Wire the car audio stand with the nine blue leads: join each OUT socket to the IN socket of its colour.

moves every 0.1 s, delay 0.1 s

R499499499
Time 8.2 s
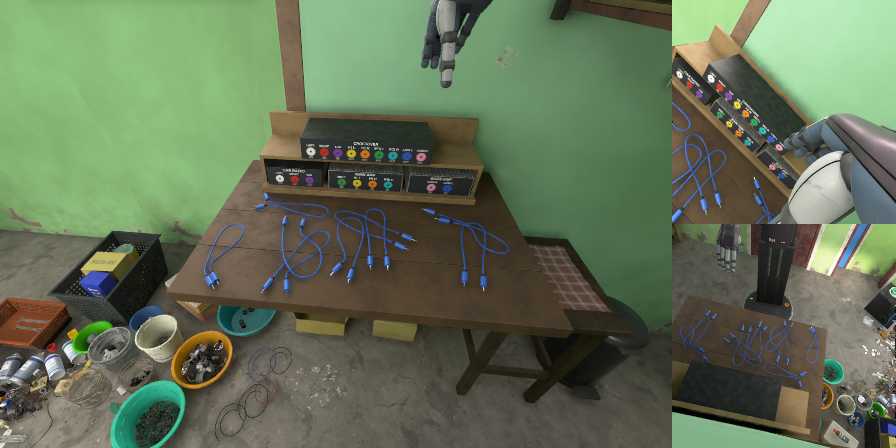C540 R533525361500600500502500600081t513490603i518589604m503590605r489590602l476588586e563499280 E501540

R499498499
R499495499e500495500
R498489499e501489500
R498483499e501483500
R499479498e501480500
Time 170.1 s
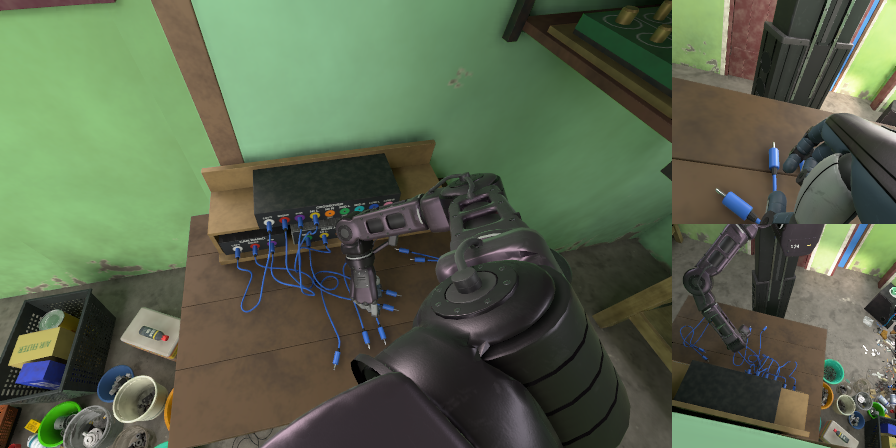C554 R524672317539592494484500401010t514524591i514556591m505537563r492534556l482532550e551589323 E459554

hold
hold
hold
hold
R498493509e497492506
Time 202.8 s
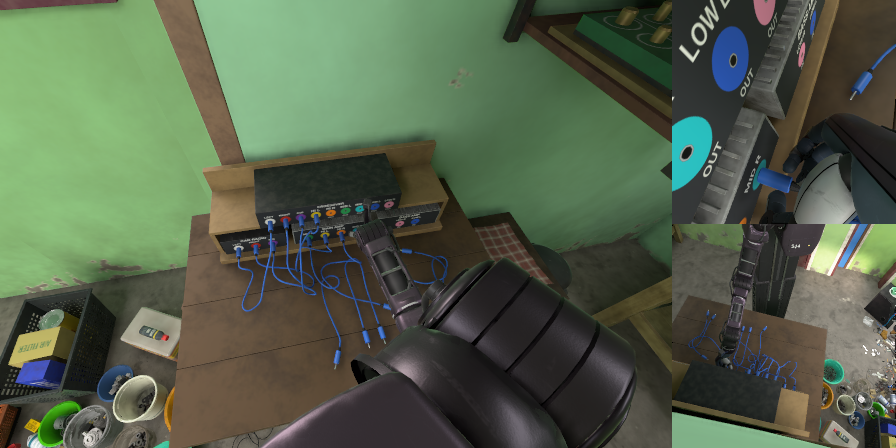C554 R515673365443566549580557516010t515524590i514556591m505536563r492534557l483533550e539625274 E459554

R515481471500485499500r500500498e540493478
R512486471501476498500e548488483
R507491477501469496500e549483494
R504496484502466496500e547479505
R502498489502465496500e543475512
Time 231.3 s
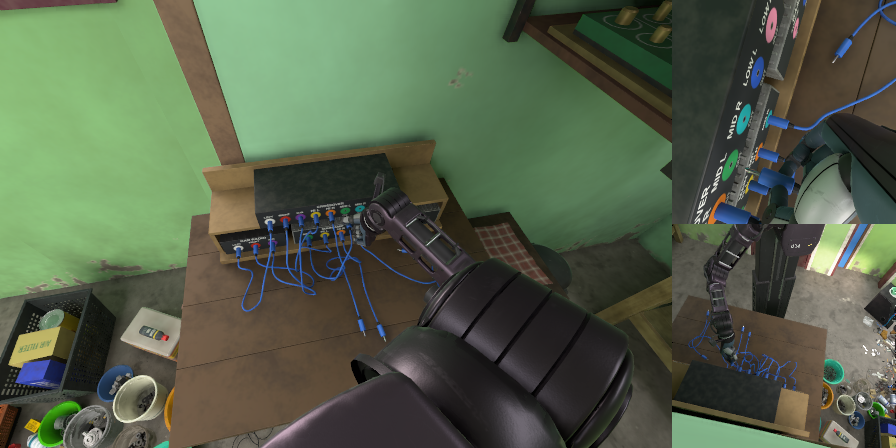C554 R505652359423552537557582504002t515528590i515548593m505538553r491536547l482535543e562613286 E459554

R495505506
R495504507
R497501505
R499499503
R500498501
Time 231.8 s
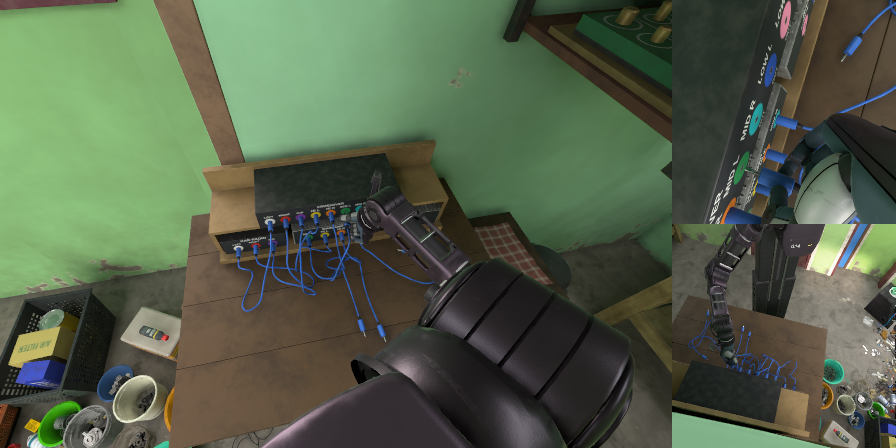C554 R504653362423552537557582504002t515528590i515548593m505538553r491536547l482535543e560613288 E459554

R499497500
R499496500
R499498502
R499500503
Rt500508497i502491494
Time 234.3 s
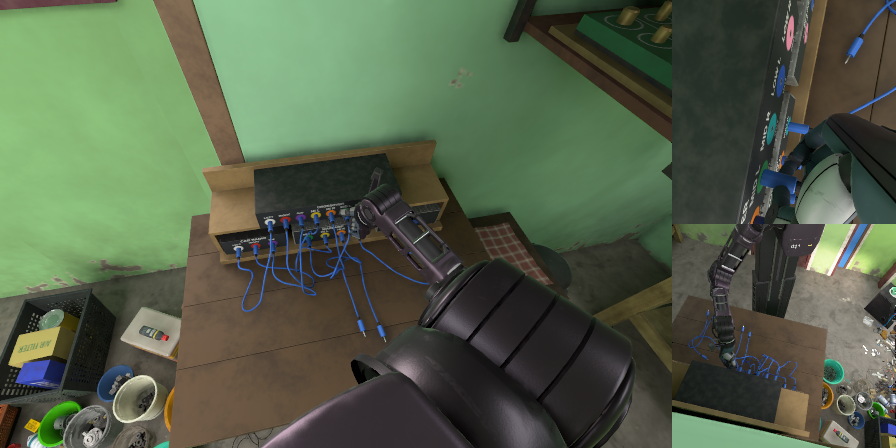C554 R504651366427550547558582502000t513529590i515547592m505538553r491536547l482535543e557615287 E459554

Rt503514493i503486492
R499500498t503514492i503485491r500500499
Rt502509495i502491494m500499502r500499501l500500501
Rt501500499i500501498m500498506r500499504l501498503
Rt501495500i499507499m500498509r500498506l501497506
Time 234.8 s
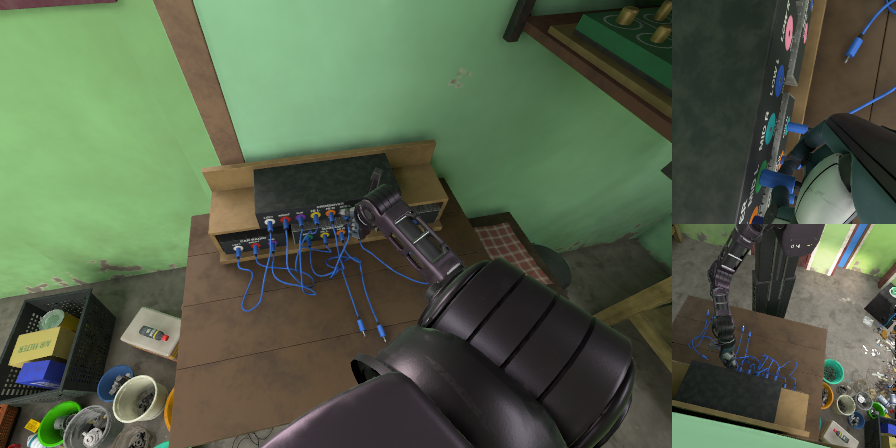C554 R503652366427550547558582502002t514529590i516548592m505537554r492536548l482535543e557615287 E459554

Rt500494501i498508500l501498506
Rt500494501i499507500m500500505r500499504
Rt500498500i500503500m500501504r500500504l500500502
Rr500500504l500500501
Ri500499500m500501503r500500505l500500501
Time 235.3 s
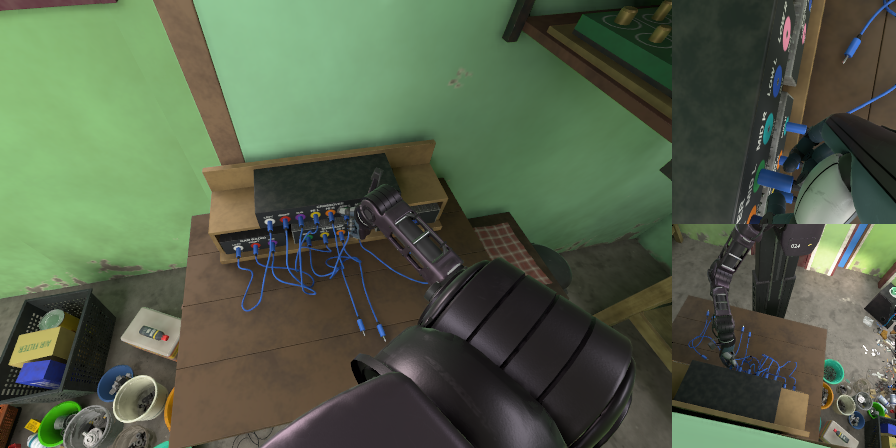C554 R504651366427550547558582502011t514523590i515557591m505536561r492534555l482533549e557615288 E459554

Rm500501503r500499504
Rm500501503
Rm500501503
R499499498m500501503r499500500
R505493492500499500500e513495496
R513487483500496500500
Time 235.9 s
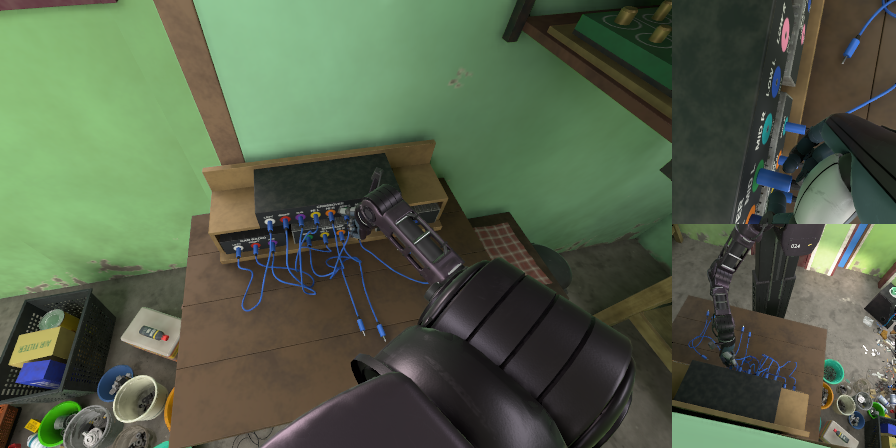C554 R505650364427550547558582502011t514523590i514556592m505537564r491533558l482533550e559615287 E459554

R522484473500490499500m500500499r500500499
R527488469501484499500e544475483
R533500478501477498500r501500498e546467490
R537511491502471497500m500500499
R539518503503470496500
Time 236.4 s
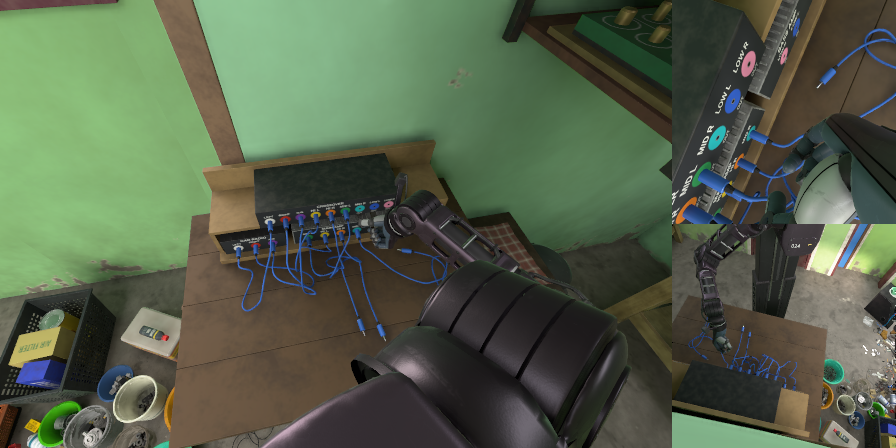C554 R519648353418552522556580522011t514523590i514556591m505537563r492533556l482533550e578602282 E459554

R538520508504471494500r500501499
R537520509507471491500
R533519508511472489500
R531518506515474487500
R529517505518476486500
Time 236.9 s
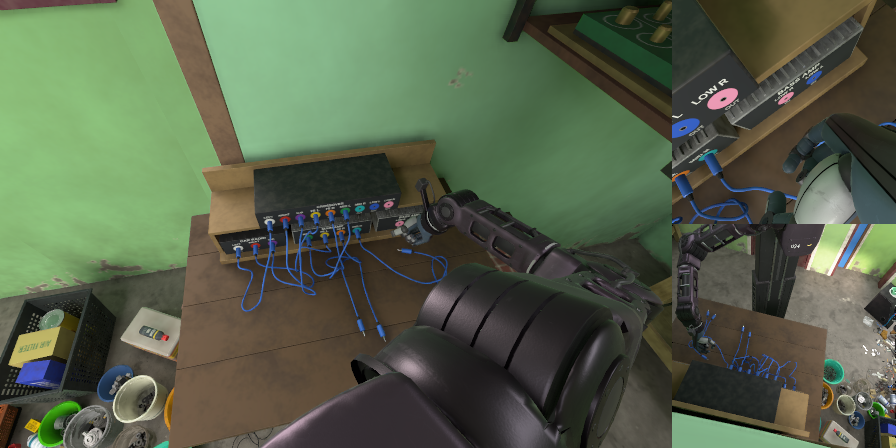C554 R538658356424564491548565559011t514523590i514556591m505537562r492534556l482533550e584593286 E459554

R527516504521477486500
R525515503523479487500
R524515502525480489500
R522516502525480492500
R519516502521483494500
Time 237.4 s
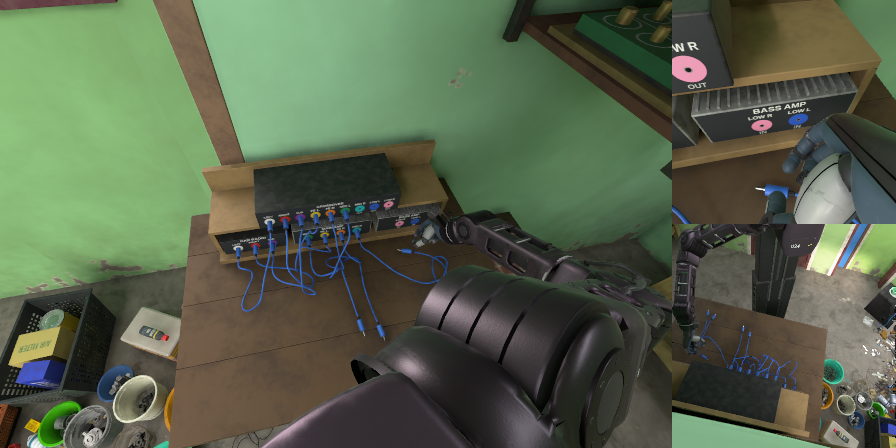C554 R552667358442581496528525592011t514523590i514556591m505537562r492534556l482533550e586593281 E459554

R517516503518487495500
R514517502516490496500
R510519501513492498500
R504517499508494499500
R500510499504496499500
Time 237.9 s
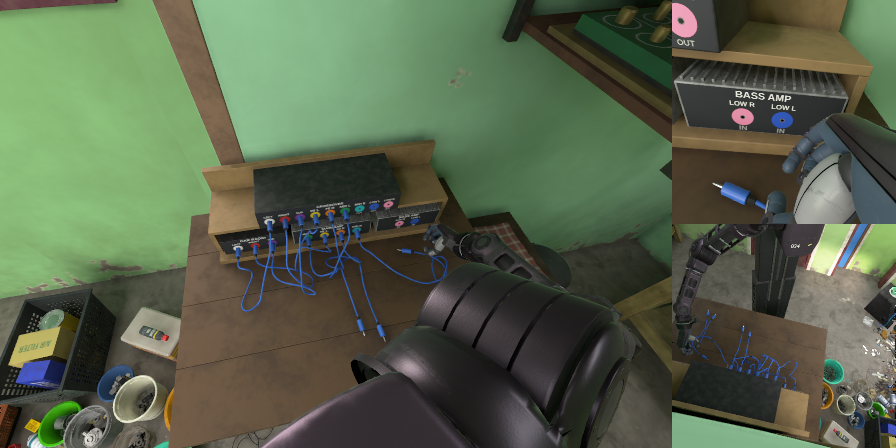C554 R559676359446584506513501599011t514523590i514556591m505537562r492534556l482533550e577605277 E459554

hold
hold
hold
R489501500500502500500
R478502501500503500500
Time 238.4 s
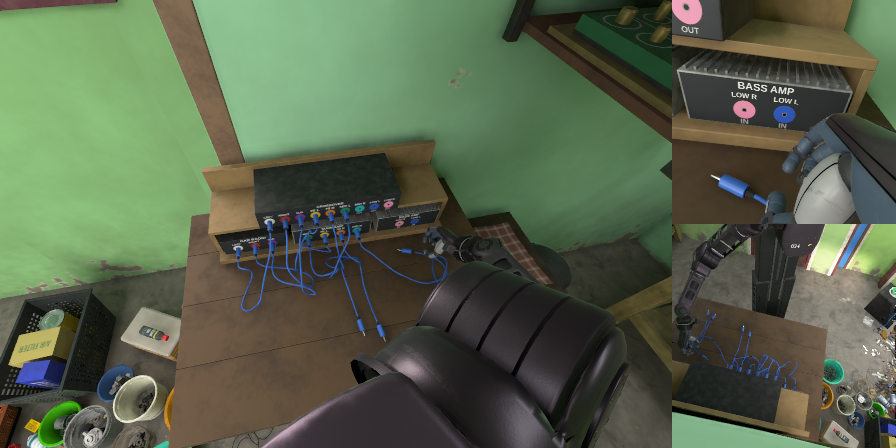C554 R558677359446584507513500599011t514523590i514556591m505537562r492534556l482533550e575606276 E459554

R473505501500504500500
R476508502500504500500
R484512501
R493515500
R498514499
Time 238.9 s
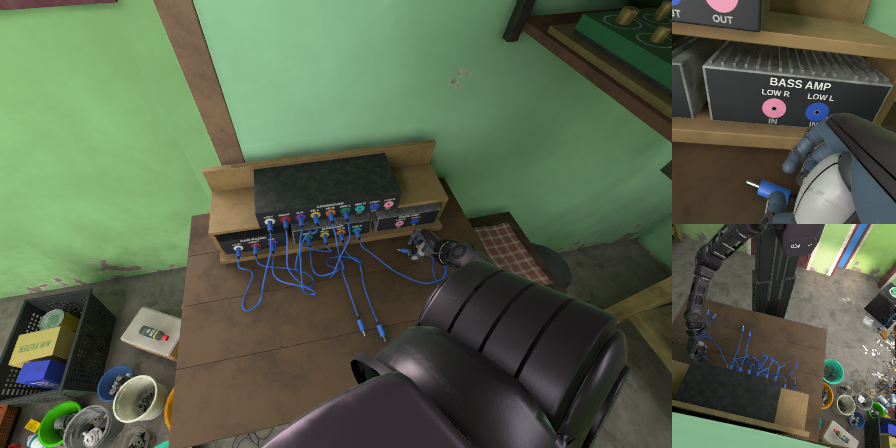C554 R549683360446584510517500598011t514523590i514556591m505537562r492534556l482533550e572609278 E459554

R499511499
R499506500
hold
hold
hold
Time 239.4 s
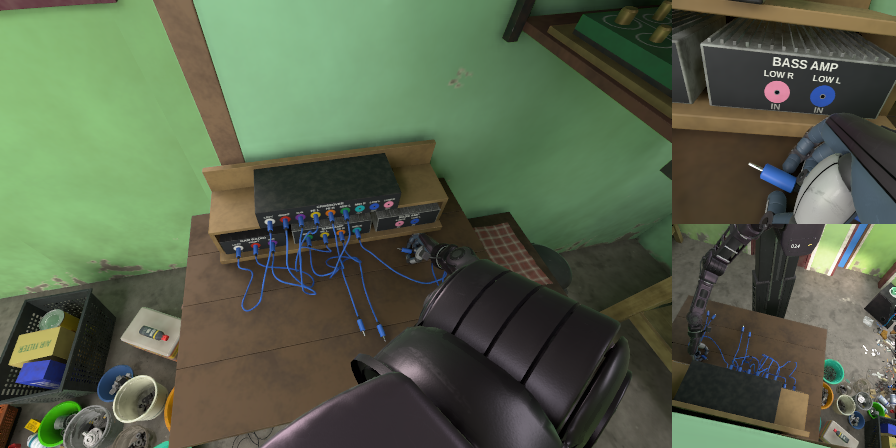C554 R549686360446584510517500598011t515523590i515556591m505537562r492534556l482533550e568612278 E459554

Rm500499501
Rt500505500i500495500
hold
Ri501495500
Ri501495500m500501500
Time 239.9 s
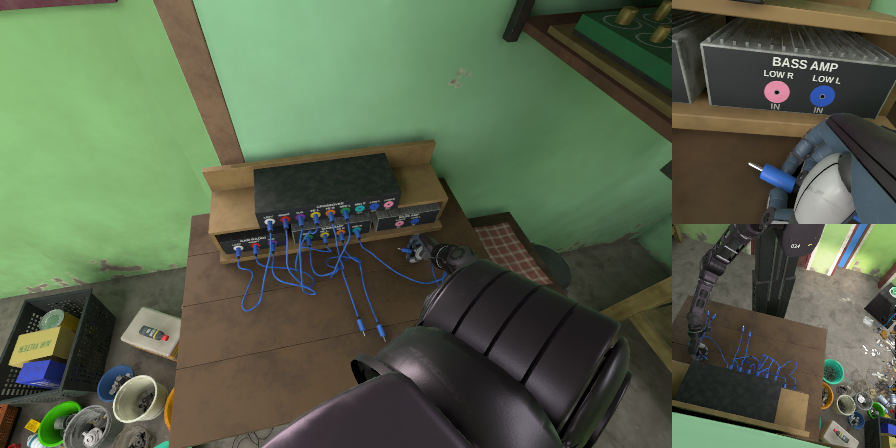C554 R549686360446584510517500598004t515527590i515551592m505536562r492534556l482533550e568612278 E459554

Ri500497500
Rt500499500i500498499
Rt501506497i502492496m500500498r500500498l500500498
Rt501511494i502487493m500500497
Rt501513493i502487492r500500497l501500498
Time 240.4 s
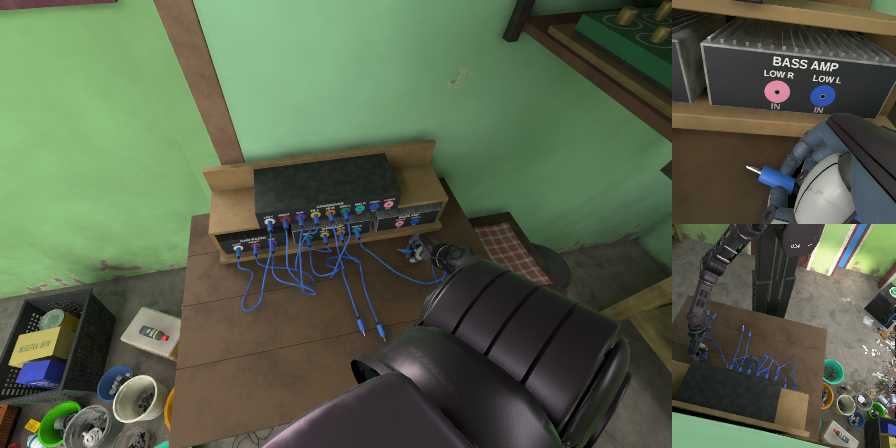C554 R549686360446584510517500598002t515528590i518547591m505537561r492534554l482533549e568612278 E459554

Rt501509496i500491495m500500497l501501498
Rt501505499i497495498r500500498
Rt501505498m500500497r500500498l500500498
Rt501506498i498494497r500500498l500500498
Rm500500497r500500498
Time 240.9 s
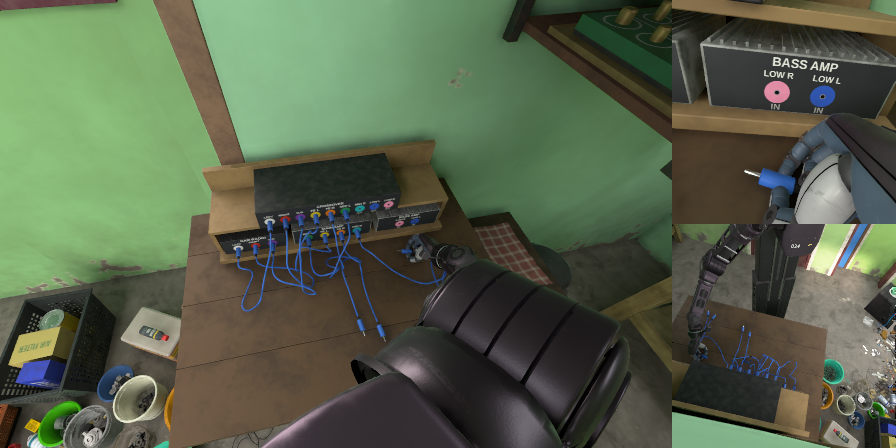C554 R549686360446584510517500598002t514528590i515548592m506537556r492534551l482533546e568612278 E459554

hold
Rm500500498r500500498l500500498
R498495500499501500500
R498486499499502500500
R497481498497503500500m500501499r500501499l500501499
R494482497496505500500t501507497i501493496
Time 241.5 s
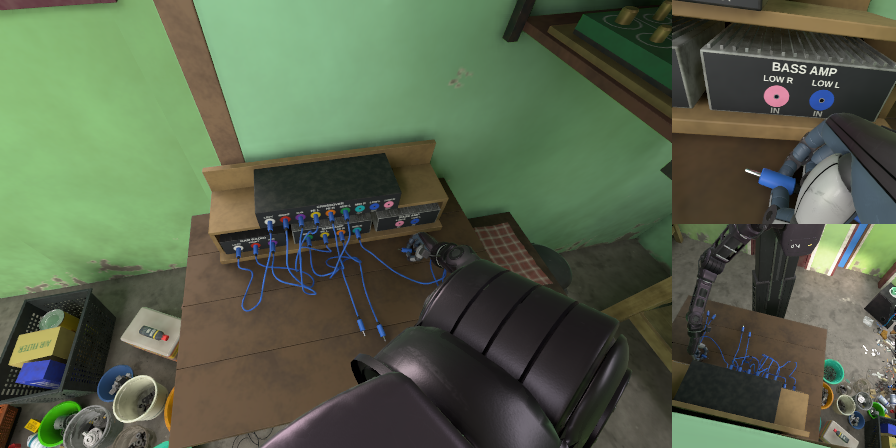C554 R549682360447584510519501598002t514528590i515547592m506537554r492534548l482534543e575606279 E459554

R489484497495506501500t502509496i502491495m500501499
R489485498495507502500t501507497i501493496r499501499
R492485497495507501500
R492485497494509501500
R485482495488516503500r500501499
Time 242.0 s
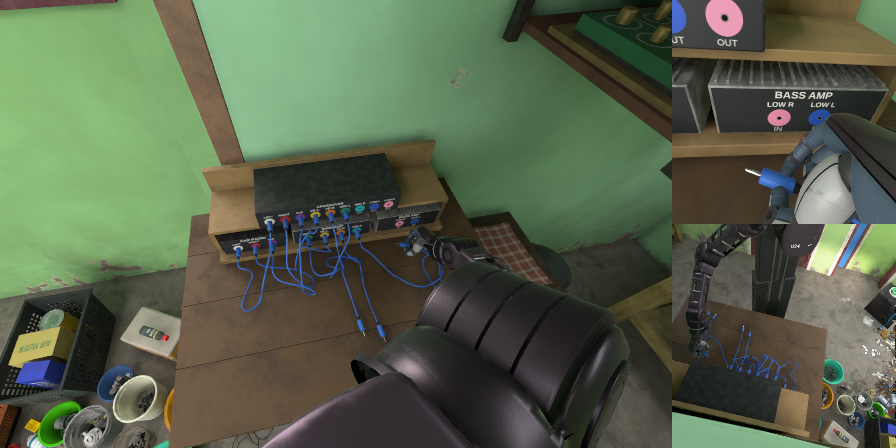C554 R545675358446584508529510595002t514528590i515547592m506538553r491535547l482535543e575608273 E459554

R479478493483523505500
R477478492482527507500
R476480492482528509500t502509496i502491495
R475481492482528511500t502510495i502490494
R475481491483526513500t502512495i502489493e486507507
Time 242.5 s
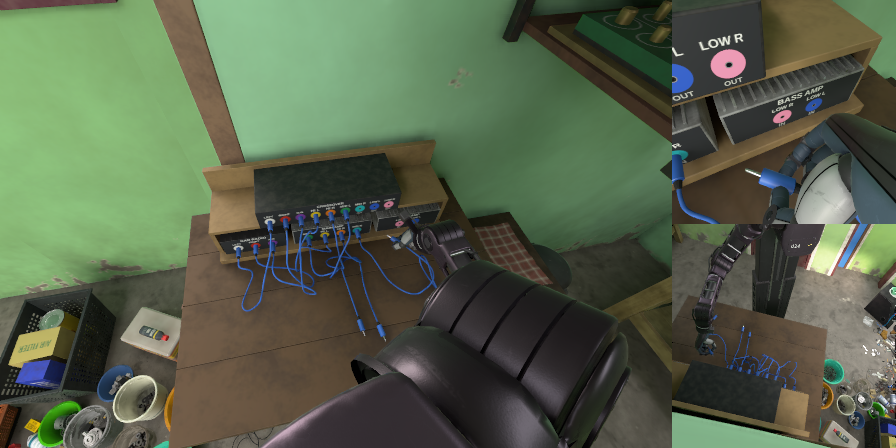C554 R535664355440579509562539568002t514528590i516547592m506538553r492536547l482535543e562618269 E459554

R475482491485526515500t502513494i502488492e500499509
R475482491487526516500i502487492e507494509
R475482492488526518500e508494508
R474483496490526519500t503511495i502488493e506495509
R474487507493523518500t503513494i503487492e502497514
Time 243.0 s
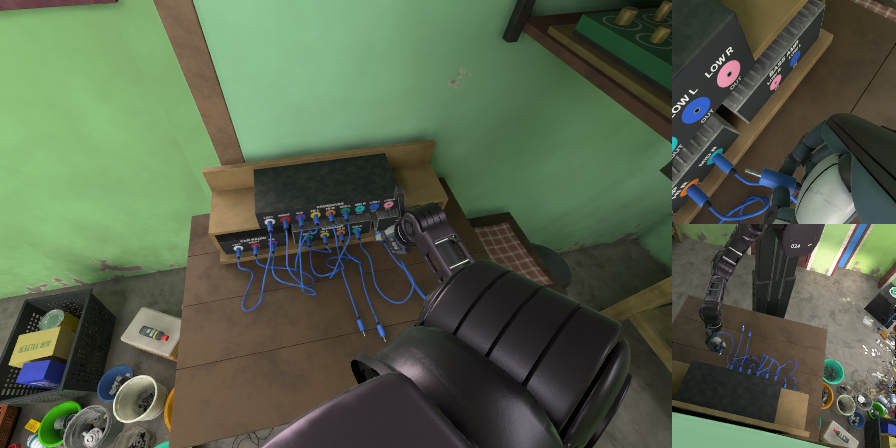C554 R522655352426563523568570524001t514529590i515547592m506538553r492536547l482535543e563616272 E459554

R477491517495518514500t502511495i502489494e498497521
R483496523497512509500t502506497i502493496l500501500e499494525
R490500522499506504500t502505498i501494497e501492523
R496501512t502506498i500493496e502494514
R499500503
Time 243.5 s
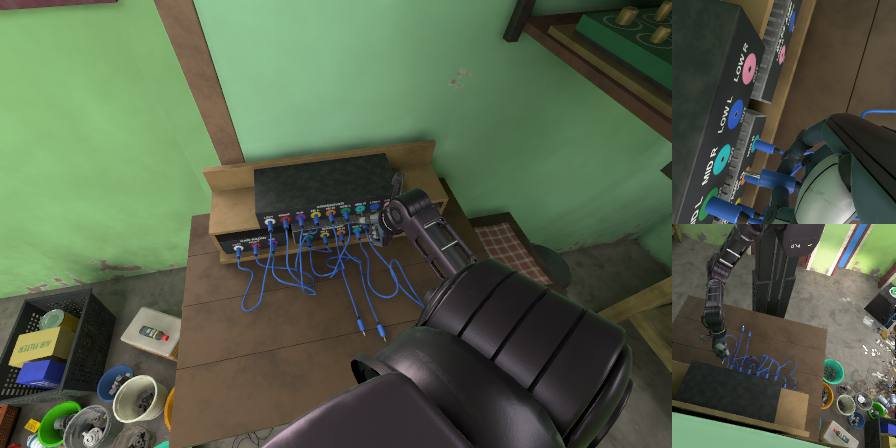C554 R514652361423552537558582505002t514528590i517547592m506538553r492536547l482536543e563614282 E459554

hold
hold
hold
hold
Rt501506498i500494497e505496503
Rt501505498e508494505
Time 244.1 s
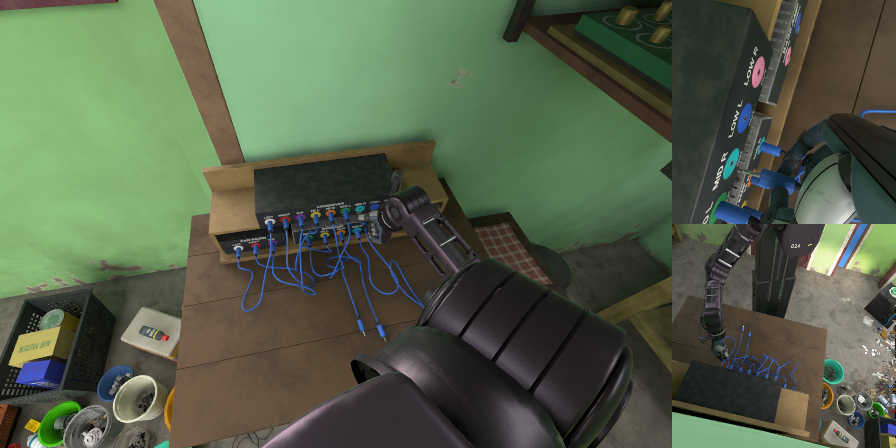C554 R514652361423552537558582505002t514528590i517547592m506538553r492536547l482536543e564613282 E459554

Ri500495497r500500501l500499501e508493505
Rm500500501e507494504
Rt501504499l501499501
Ri501495498m500499502r500500501e504496503
Rr500499501l501500501
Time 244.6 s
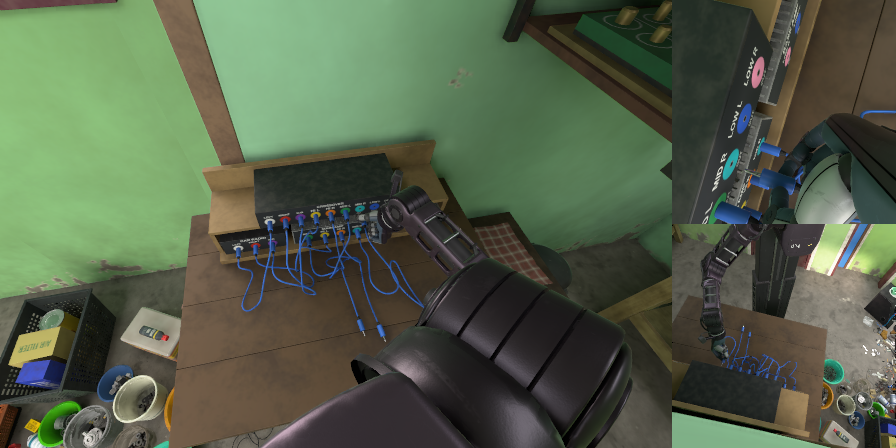C554 R514651361423552537558582505003t514528590i515548592m506538554r492536548l482535544e567611284 E459554

hold
R499500500m500500501r500500501
hold
Rt501506497i501494496
Rt501507497m500500499r500500499l500500499
Rm500500498
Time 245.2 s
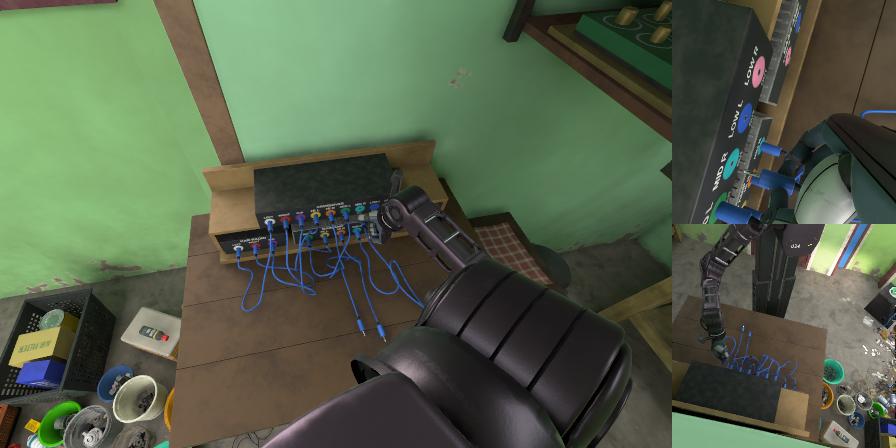C554 R514652361423552537558582505002t514528590i516547592m506537555r492536549l482535544e567611284 E459554

Ri501494497r500501498
hold
Rm500501499
hold
R499500500
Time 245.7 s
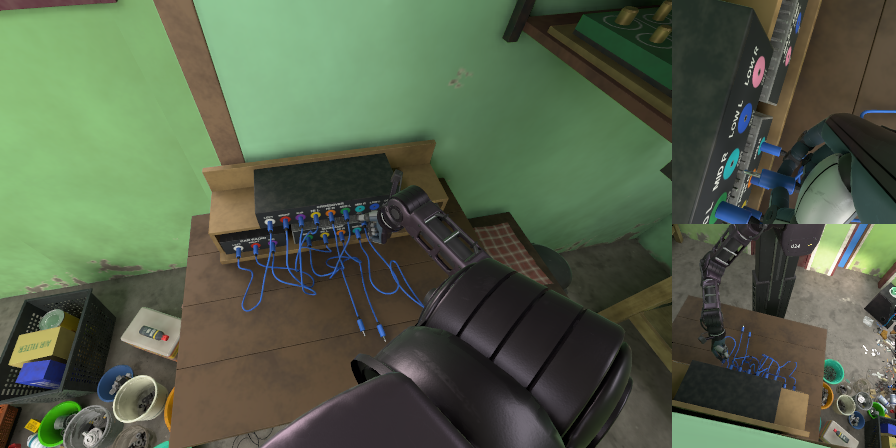C554 R514652361423552537558582505002t514528590i516547592m506538553r492536547l482535543e567611284 E459554

R499503503
R498505507
R497504508
R498502506
R499499503
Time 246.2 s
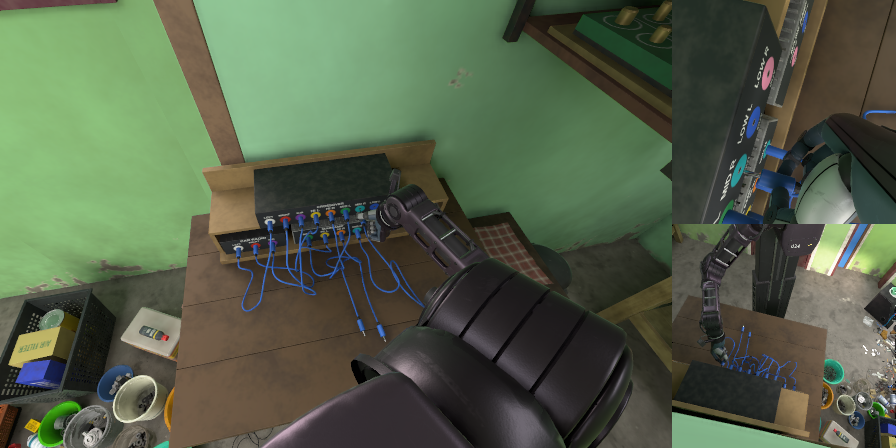C554 R514653364423552537558582505002t514528590i516548592m505538553r492536547l482535543e565611286 E459554

R499497501
hold
R499497500
R499498501
R499499502
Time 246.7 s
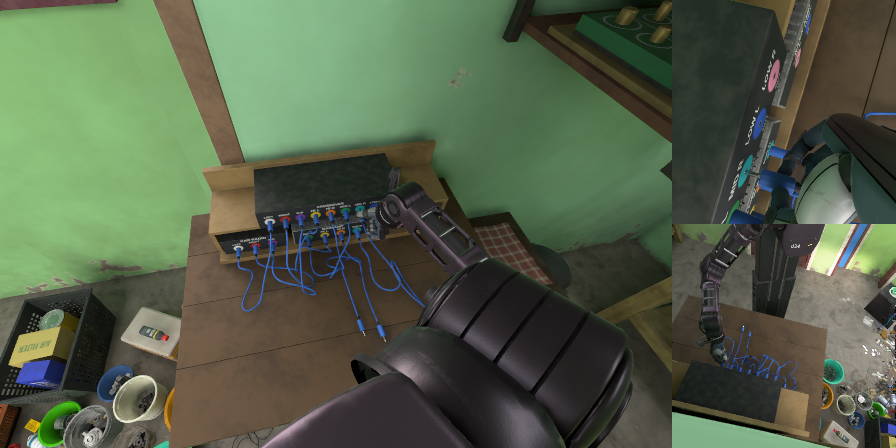C554 R514652365423552537558582505002t514528590i516548592m505538553r492536547l482535543e565611287 E459554

R499500502
Rt502507497i501492496l500501499
R498500501t502508497i501491495
Rt502510496i501490494
Rt502511495i500489493
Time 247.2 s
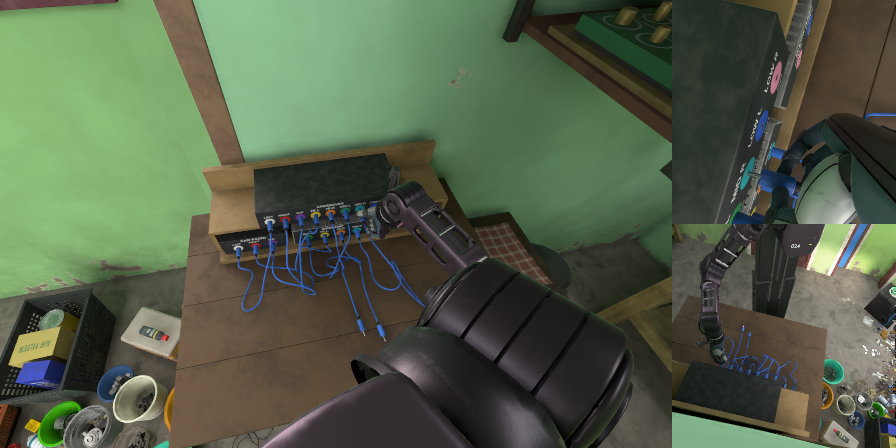C554 R514653365423552537558582505002t514528590i517547592m505538553r492536547l482535543e565611288 E459554

Rt502511495i500488493
R498498501501503500500t503518490i499483488l500499501
R497495503503508501500t505523484i501478482
R496495506504509501500t505524484i503477481
R496496509503506500500
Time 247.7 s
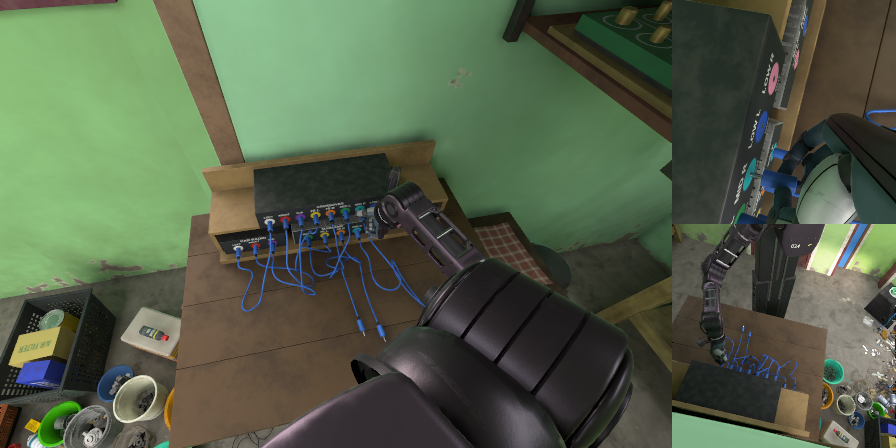C554 R513652366426551545557582502000t512530590i516547592m505538553r492536547l481535543e563612286 E459554

R496496513i505477481l500501499
R496497513
R496497513
hold
R498498505
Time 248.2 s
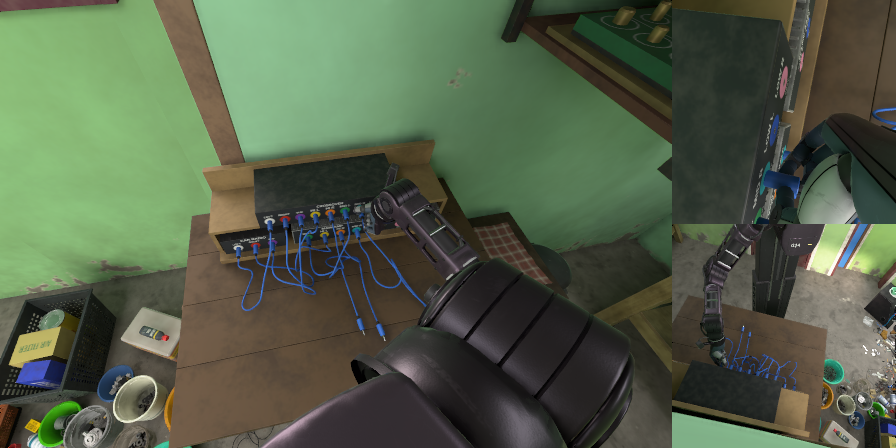C554 R513652370427551546558582501000t511531589i515548592m506538553r492536547l481536542e561613290 E459554

R499499500
R499499497
R499499497
hold
hold
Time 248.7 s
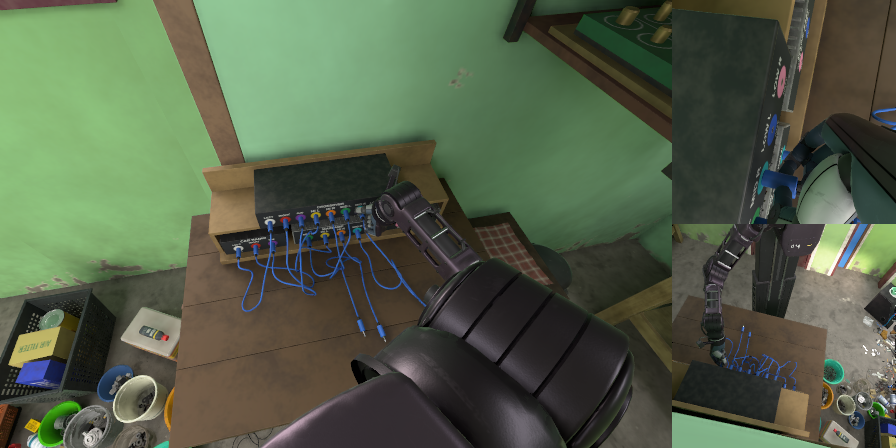C554 R513652368427550547558582502000t512530590i516548592m506538553r492536547l481536542e562613286 E459554

Rt506521485i505478483l500499501
R499499499t504511493i502489492m500499504r500500502l501499503
Rt503498500i500503498m500498508r500497505l501499504
Rt502493502i499508500m500500507r500497506l501499504
Rt502492502i498508500m500500505r500498507
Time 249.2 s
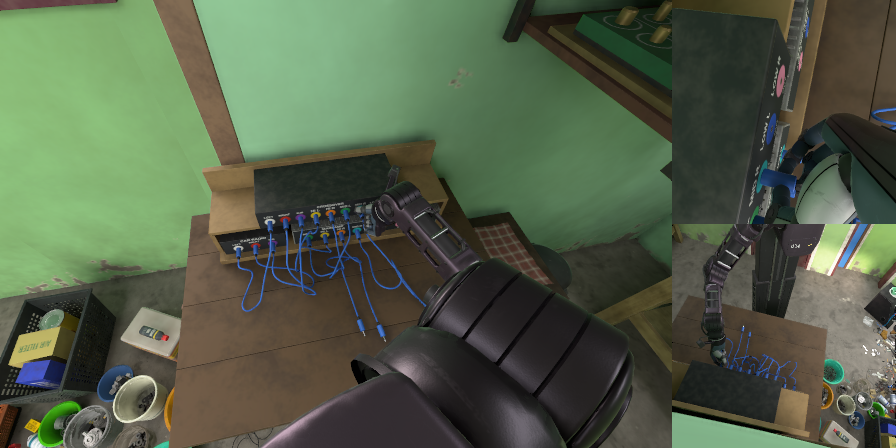C554 R513651368427550547558582502004t514528590i516552591m506536559r492534551l482534546e562613287 E459554

Rt500494500i498506500m500500503r500500506
Rt500498499i499502500m499500503r500500504l500500501
Ri500499500m499500503r500501503l500500501
Rt500501500l500500501
Rr499501501l500499502
hold
Rm500501502
R502497495500499500500r500500499
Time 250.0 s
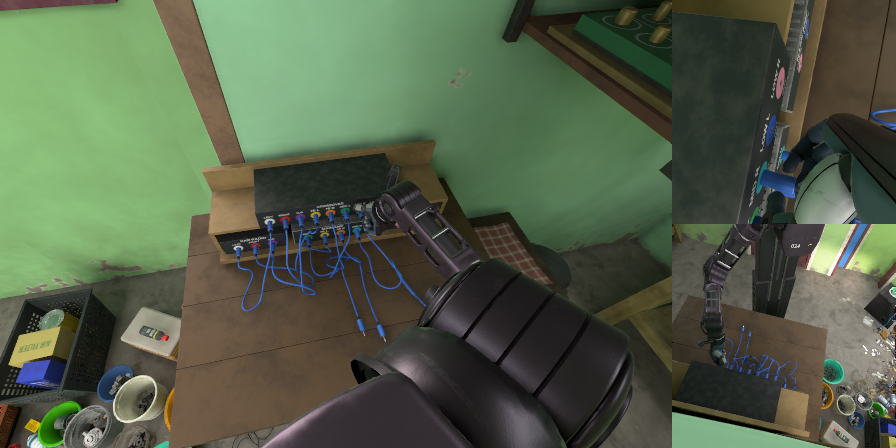C554 R513651368427550547558582502010t515523591i515556592m505536562r491534557l482533550e562613287 E459554

R510489486500498500500e518492491
R516484476500492499500
R520484465501484498500m500500499r500500499e541475482
R517491462501476496500e544466486
R511498466502470494500e537465494
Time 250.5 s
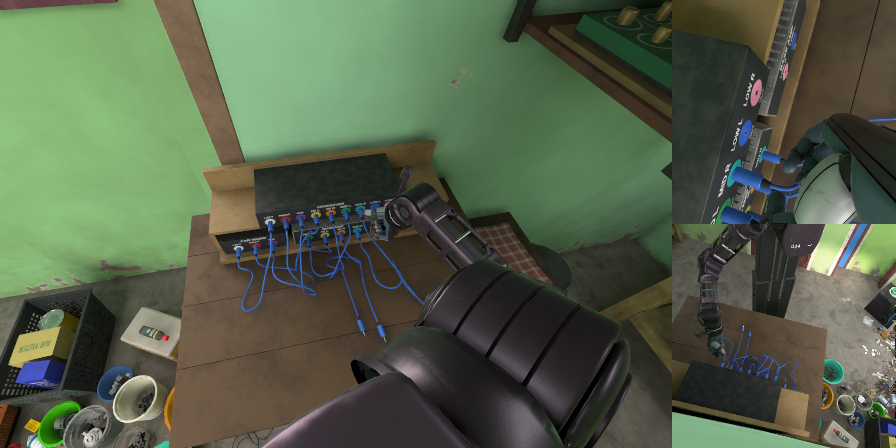C554 R519646359423551538558581509010t515523591i515556592m505537563r491534556l482533550e573607281 E459554

R505504471504466492500e527470499
R502508475506465491500
R501509476507464492500
R501509476507465493500e511485500
R501510477508465494500
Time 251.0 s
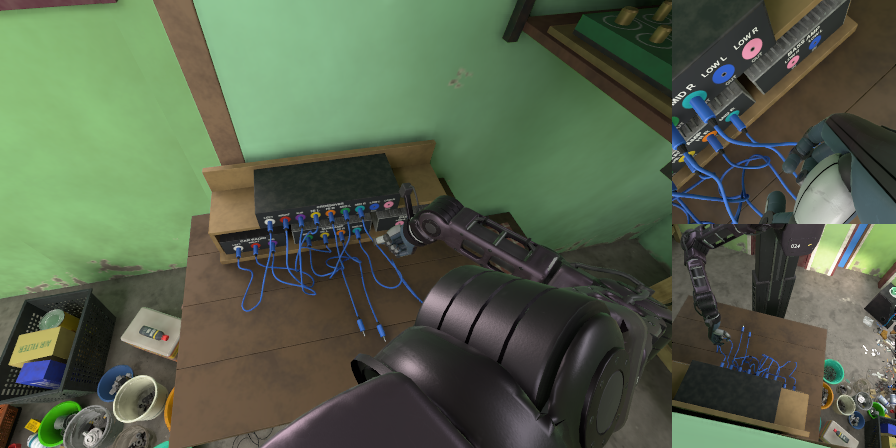C554 R523649341422562492550569552010t515523591i515556592m505537563r491534556l482533550e587591280 E459554

R500510478510465494500
R499510480510465496500
R499510481510465497500
R499510482511465499500
R498510483511465500500
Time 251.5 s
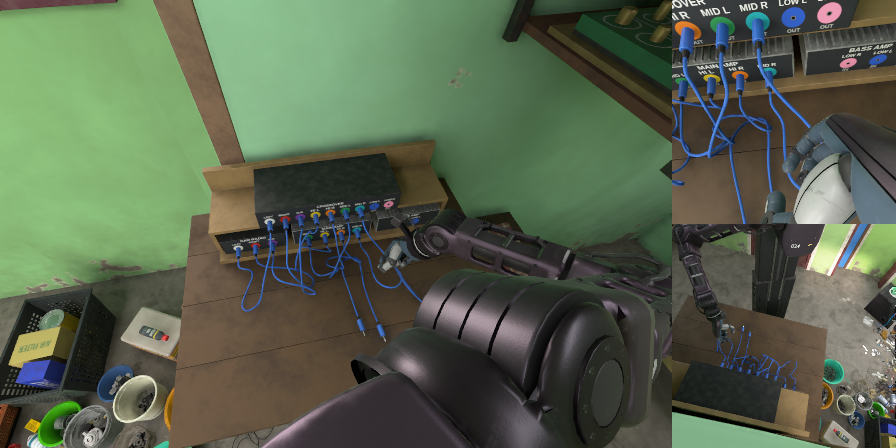C554 R523654329442572461512555583010t515523591i515556592m505537563r491534556l482533550e591584283 E459554

R498510484511465501500
R497509486511465503500
R497510487510465504500
R497510489510464505500
R497510490509464506500
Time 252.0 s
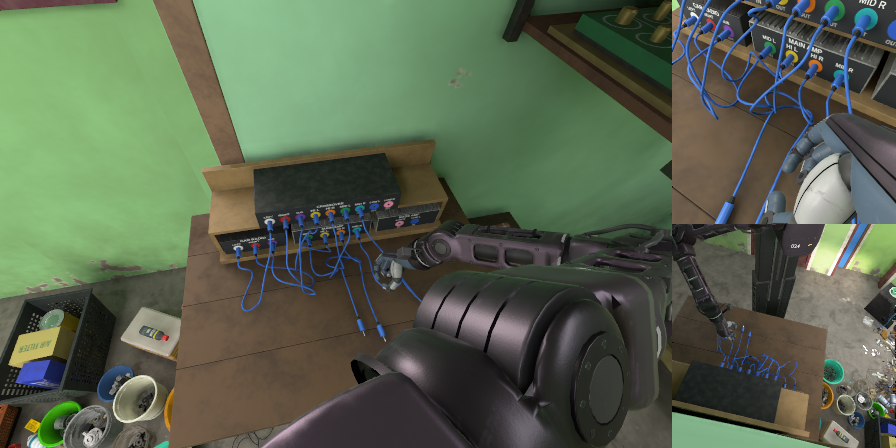C554 R524659322465578448463539584010t515523591i515556592m505537563r491534556l482533550e590579290 E459554

R496510491508464508500
R496510492507464509500
R496510493506464510500
R496512493505464510500
R496513494504464510500
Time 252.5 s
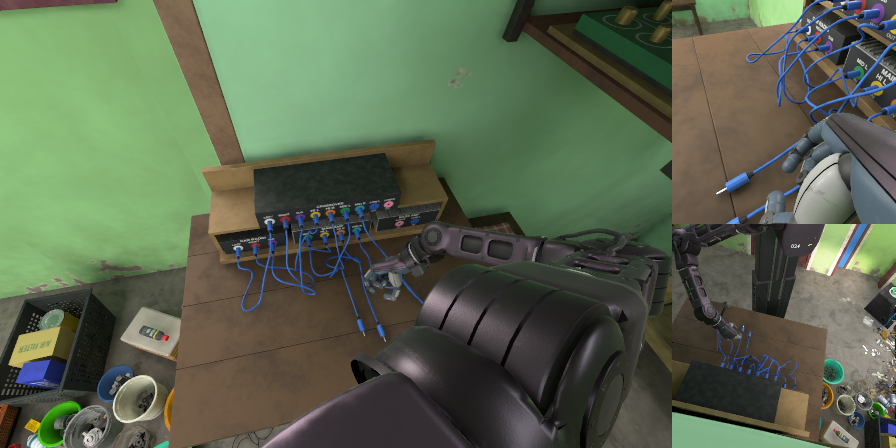C554 R523665318490583445412519544010t515523591i515556592m505537563r491534556l482533550e583590292 E459554

R496515494502465510500
R496516495501467510500e472520516
R497518495500473508500e473515518
R498520497500479506500e474512517
R498516498500487504500e480509511
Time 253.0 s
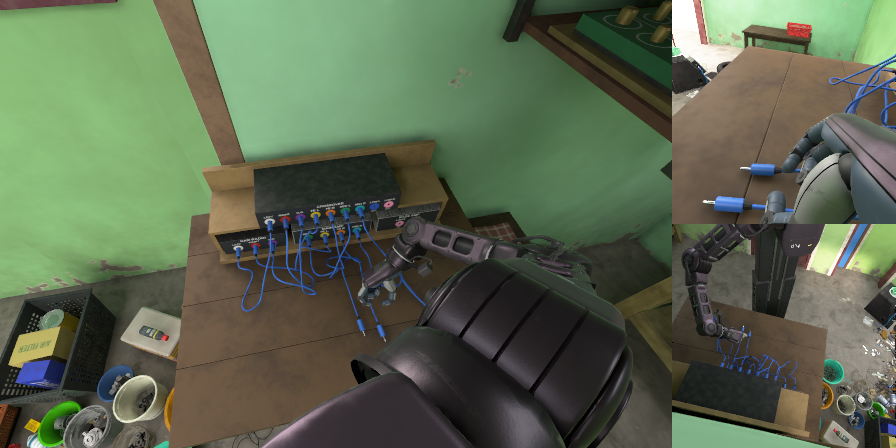C554 R522673315506584446400503494010t515523591i515556592m505537563r491534556l482533550e572599298 E459554

hold
hold
R500500499
hold
R500500498
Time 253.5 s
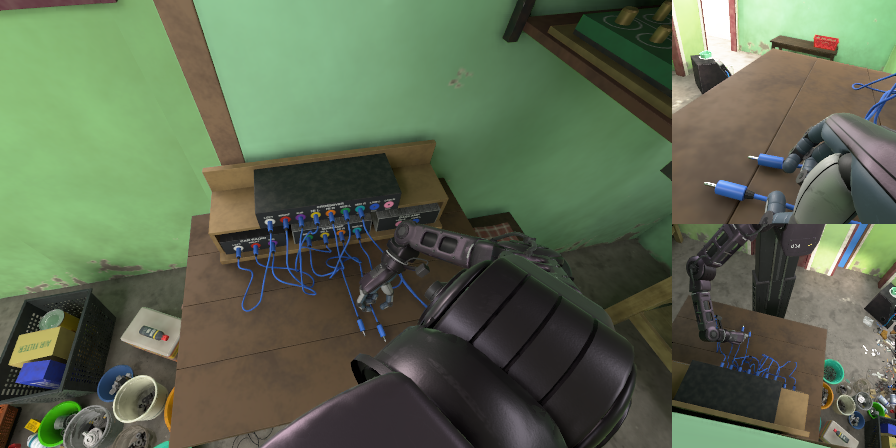C554 R522677315509584446401499483010t515523591i515556592m505537563r491534556l482533550e567601301 E459554

R502501490500500499500
R504503481
R505506476
R505508478
R503512485
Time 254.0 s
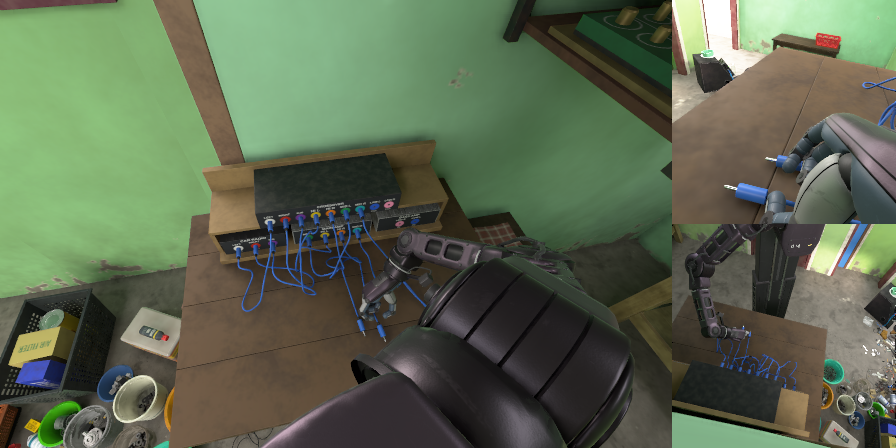C554 R524679307510584446401500483010t515523591i515556592m505537563r491534556l482533550e571601296 E459554

R501515493
R499514499
R498511500
R499506500
hold
